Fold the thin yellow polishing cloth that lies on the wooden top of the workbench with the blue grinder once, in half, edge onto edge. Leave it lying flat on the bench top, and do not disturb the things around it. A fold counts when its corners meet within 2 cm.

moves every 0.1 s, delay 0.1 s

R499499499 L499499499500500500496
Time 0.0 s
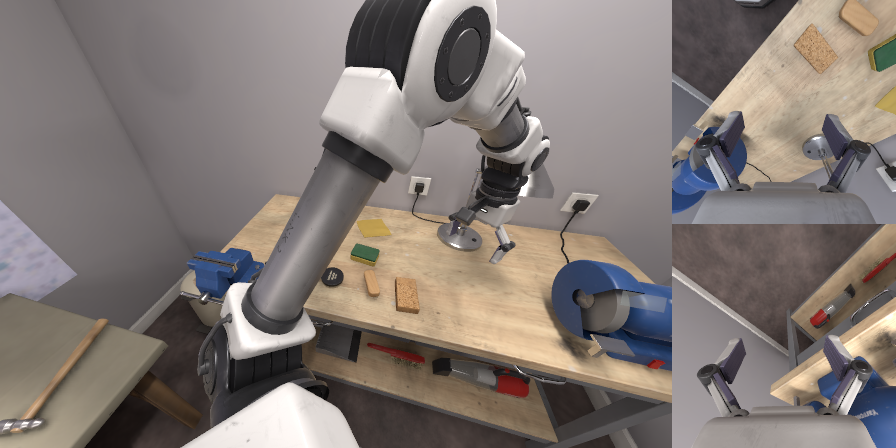C537 R667621255500600500449500586096e605530219 L579587347500600499449501586096e517499311

L497501504500501500500
L494503512501502500489
L489507523501503500500
L485510532501504500489
L481513540502505501500
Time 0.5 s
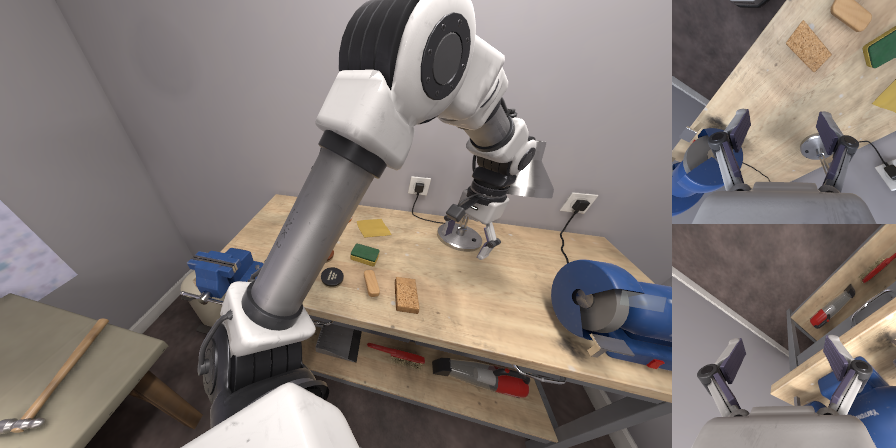C537 R667621255500600500449500586096e605531219 L576589353500600500452500587081e515500315

L479516546502505501490
L478518548503506501500
L479519549503506500491
L478520548503506501500
L478521548503505501491
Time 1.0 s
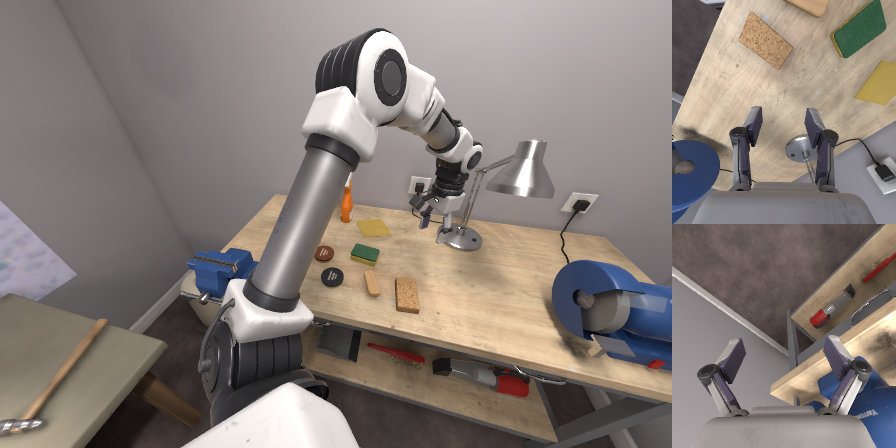C537 R667621255500600500449500586096e606530219 L567598376500600502460498592055e508506334

L479522547503506501500
L480523546503506501490
L479525546503506501500
L479526546503505501489
L480527545503506501500
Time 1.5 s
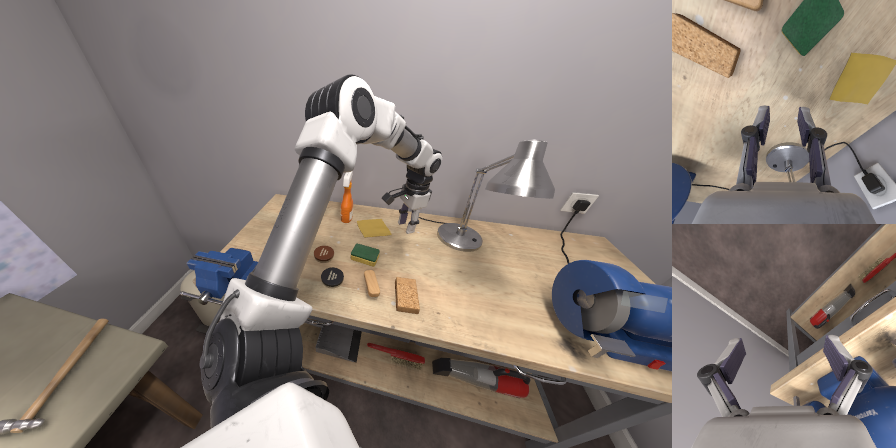C537 R667621255500600500449500586096e606530218 L557610399499600505469495595034e502518351

L481528543503506501497
L482531542504507501500
L482534540504507501500
L484535536504507501500
L487535531503507501500
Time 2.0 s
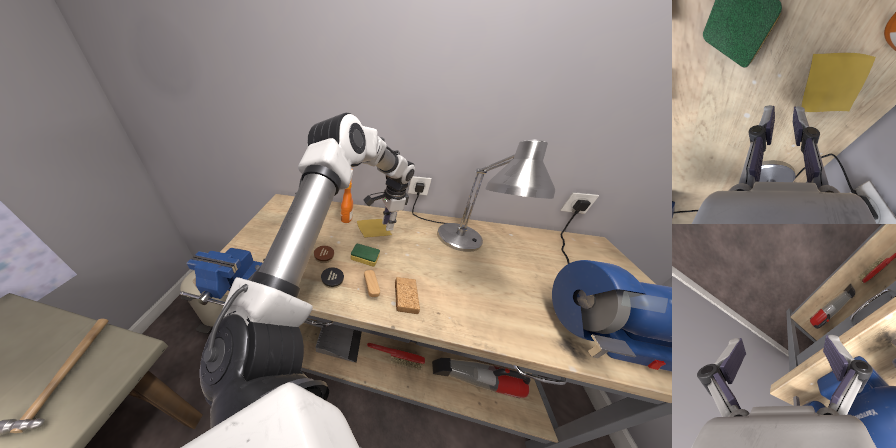C537 R667620255500600500449500586096e606530218 L548626420498600509480491598024e501533362

L490532523503506500500
L494528515502504500500
L496521508502502500500
L498516504
L499509501
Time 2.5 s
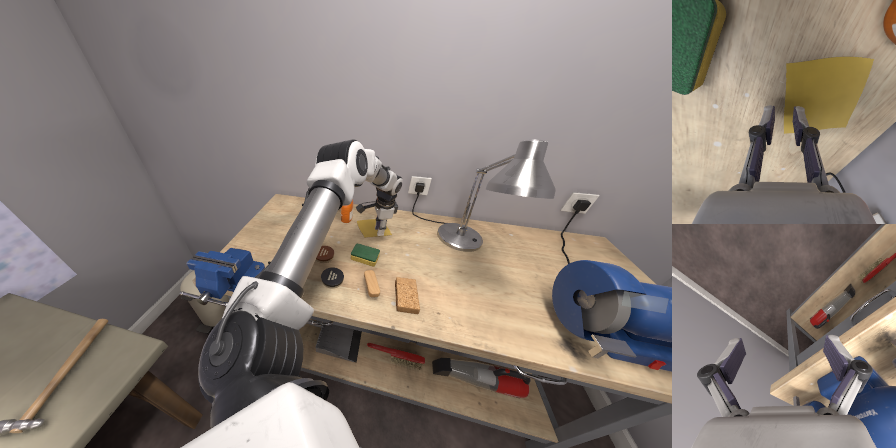C537 R667620254500600500449500586096e606530218 L545640429498599511487488598024e504546367

hold
hold
L499498498
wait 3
L499498498
L498497497
hold
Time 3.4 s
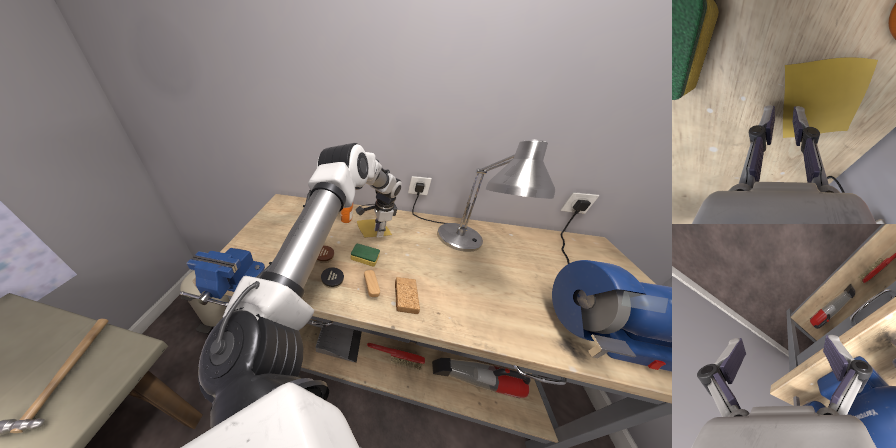C537 R667620255500600500449500586096e606530218 L544642430498599512487488598024e504548368

L499498497
hold
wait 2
L500500499
L500502501
L501504501500501500500
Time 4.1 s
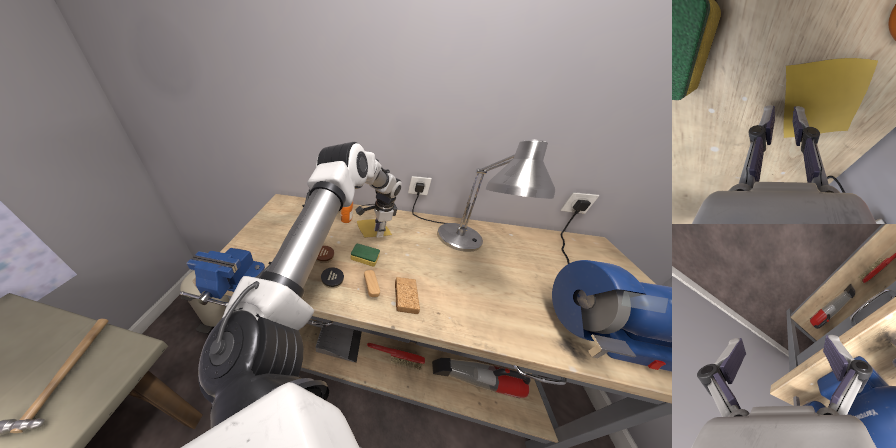C537 R667620255500600500449500586096e606530218 L544642429498599512487488598024e504548368

L501504501
L500504501
L499504500
L499504499
L499504499
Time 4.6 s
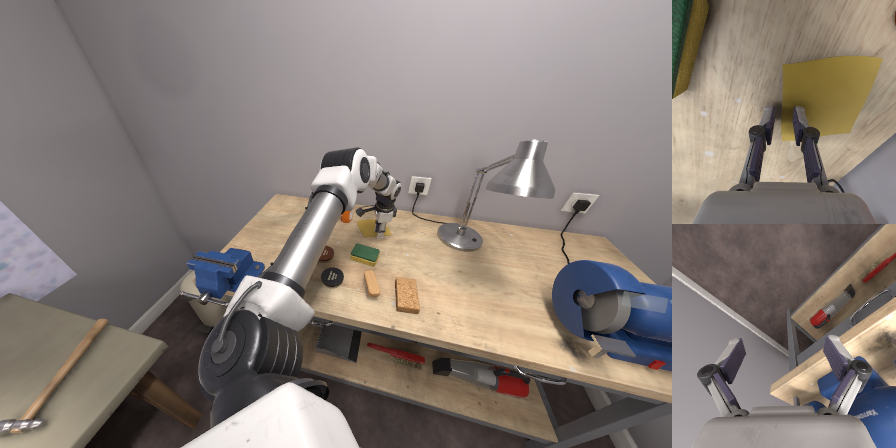C537 R667621255500600500449500586096e606530218 L545644431498599512488488599024e505551368

L500504499
L500505499
L499499498
hold
hold
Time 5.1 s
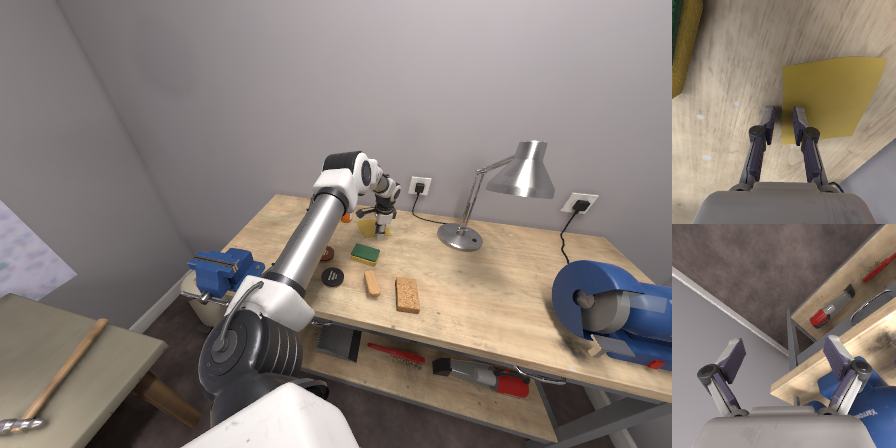C537 R667620255500600500449500586096e606531219 L545646431499599512488488599024e506552369

hold
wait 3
L500500499
L500501499500500500496
L500501499500501500500
L500502499500501500492
